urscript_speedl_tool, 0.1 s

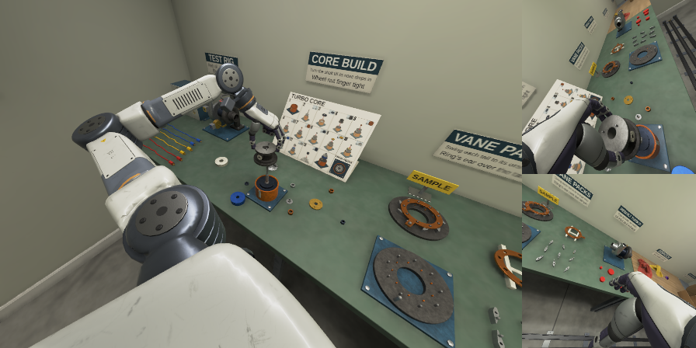R 530 251 -362, 0 100 0, 84 0 54, 96, tips 15 -12 123, 21 106 124, 4 106 125, -13 107 122, -28 104 102. L 15 331 484, 0 100 0, -100 0 10, 64, tips 15 -8 125, 24 -87 125, 6 -87 125, -10 -43 56, -22 -42 51. Base. Head 57 43. Camera 1426, 0 69 73, 100 0 0

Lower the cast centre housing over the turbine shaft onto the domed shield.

speedl(in_tool([0.000, 0.000, 0.000, 0.00, 0.00, 0.00]), a=5) # right
rq_move(0) # right
set_thumb([0.000, 0.000, 0.000]) # right
set_index([0.000, 0.000, 0.000]) # right
set_middle([0.000, 0.000, 0.000]) # right
set_ring([0.000, 0.000, 0.000]) # right
set_little([0.000, 0.000, 0.000]) # right
speedl(in_tool([0.013, -0.027, 0.010, 0.00, 0.00, 0.00]), a=5) # left
rq_move(124) # left
set_thumb([0.000, 0.000, 0.000]) # left
set_index([0.000, 0.000, 0.000]) # left
set_middle([0.000, 0.000, 0.000]) # left
set_ring([0.000, 0.000, 0.000]) # left
set_little([0.000, 0.000, 0.000]) # left
set_base([0.000, 0.000, 0.00])
set_head([0.00, 0.00])
